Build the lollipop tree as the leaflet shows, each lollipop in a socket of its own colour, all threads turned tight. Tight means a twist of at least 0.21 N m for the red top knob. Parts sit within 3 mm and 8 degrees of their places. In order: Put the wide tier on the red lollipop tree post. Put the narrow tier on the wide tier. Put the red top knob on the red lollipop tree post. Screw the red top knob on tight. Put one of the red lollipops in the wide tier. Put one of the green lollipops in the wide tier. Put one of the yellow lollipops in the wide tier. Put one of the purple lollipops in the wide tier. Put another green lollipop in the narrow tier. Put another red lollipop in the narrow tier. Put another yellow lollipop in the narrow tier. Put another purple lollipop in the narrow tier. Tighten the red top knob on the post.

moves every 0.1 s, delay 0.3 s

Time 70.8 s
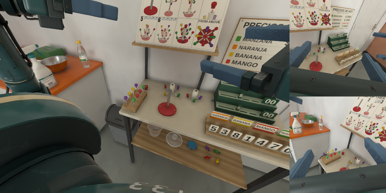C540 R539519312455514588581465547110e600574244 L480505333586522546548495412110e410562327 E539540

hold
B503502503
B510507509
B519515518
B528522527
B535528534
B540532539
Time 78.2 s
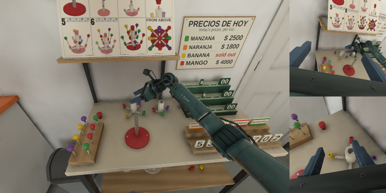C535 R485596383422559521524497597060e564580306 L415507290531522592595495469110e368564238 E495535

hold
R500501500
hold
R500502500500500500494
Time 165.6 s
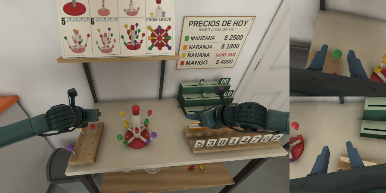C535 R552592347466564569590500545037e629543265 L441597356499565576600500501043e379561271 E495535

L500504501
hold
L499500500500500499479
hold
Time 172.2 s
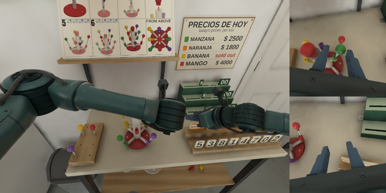C535 R550593347466564568589500545042e629543266 L506578341486563576594532490037e440535308 E495535

R449498479500492500500 L449495486500491496500e459483487
R449498480500492500500 L447499493500491495500e452496487
R448498481500492500500 L446502498500491495500
R448499482500492500500 L447504502500492496500
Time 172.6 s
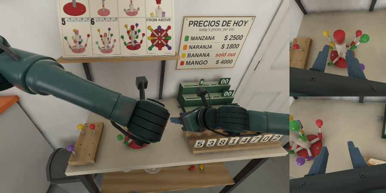C535 R531590340460564566585500552043e624543278 L490572329483564575596526500037e431517303 E495535

R448499483500492500500e462505537 L447506504500492497500
R447499486500492500500e457500536 L447507506501492496500
R446498489500492500500 L448508507501493496500
R446499493500492500500 L449509507501493496500e457513466
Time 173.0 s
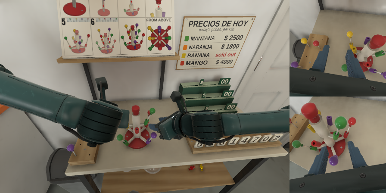C535 R508590333453564560579500562043e611546294 L467573329478565573597520512037e409517296 E495535

R446499496499491501500 L449510507501493496500
R446499500500491501500 L449511507502493497500
R446500504500491500500e456498515 L449512507502493497500
R448501510500491500500e456497511 L449512506502492496500
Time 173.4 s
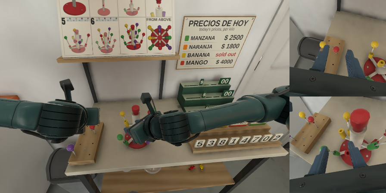C535 R482589329445564553569500572043e586547311 L441577332474565571596512524037e384524279 E495535

R450503515500491500500e461497508 L449513505502492496500
R453507519500491501500e464500505 L450514504502493497500
R458511523500491501500 L450514503502493497500
R468514522500493500500 L451512502502493497500
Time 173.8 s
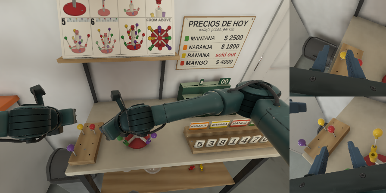C535 R459590333439565545559500581043e567546316 L419582335469565570593506535037e371532261 E495535

R480516517500496500500 L453511500502494497500
R490512510500498501500 L460509498501496498500
R497506504 L470506498501498499500
L482503499
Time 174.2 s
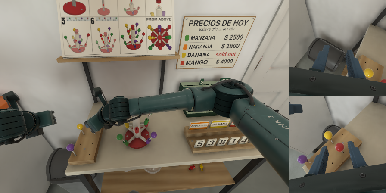C535 R445595341434565539551500586043e555547316 L398588336466564568590501544037e366538245 E495535

L493502499
L499500500
hold
hold
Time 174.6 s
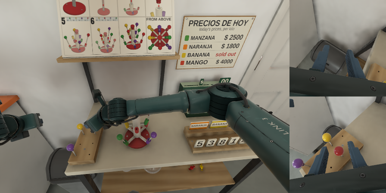C535 R444597342433564538550500587043e554549316 L389590335465564568589500545037e365540238 E495535

L500500500
R499502500500500500497
R495511501
R491521502500499499500
R491524503
R493520503
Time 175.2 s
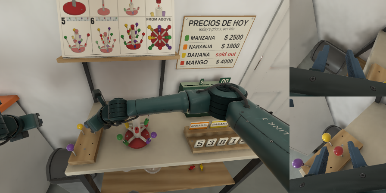C535 R443598342433564538550500587040e553550316 L389589335465564568589500546037e365540238 E495535

R496511502
hold
R500500501
R501500500501500500480e501498500
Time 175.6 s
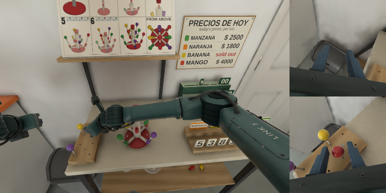C535 R440606343434565538549500587040e550554315 L389590335465564568589500546037e365540238 E495535

Re501498500
R500500500500500500500
hold
R500498500
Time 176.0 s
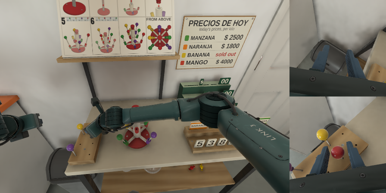C535 R440607343434564538549500587034e549555315 L389590335465564568589500546037e365540238 E495535

R500488500
R502476499500499500495
R512470493503497499500e514477504
R524469486505493499500
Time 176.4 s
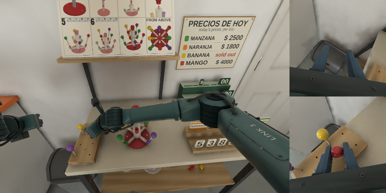C535 R440607343434565538549500587024e549555315 L389590335465564568589500546037e365540238 E495535

R535472483507490498500
R541475482508488498500
R545478483509488498500e550475493
R547479484509488498500e551475489 Le501498501
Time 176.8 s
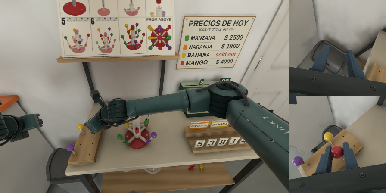C535 R447594339432563536543495590024e561544317 L389590335465564568589500546037e365540238 E495535

R547480485509488499500e551477484
R547481487508488499500e551476479
R547484487508488500500e548478474
R543486488508489500500
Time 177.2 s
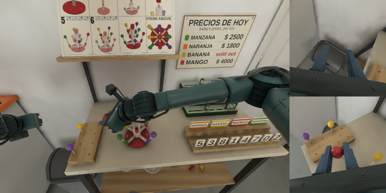C535 R464585333428561533529483594024e577536314 L389590335465564568589500546037e365540238 E495535

R534492491505492500500
R524498495502496500500
R512500498
hold
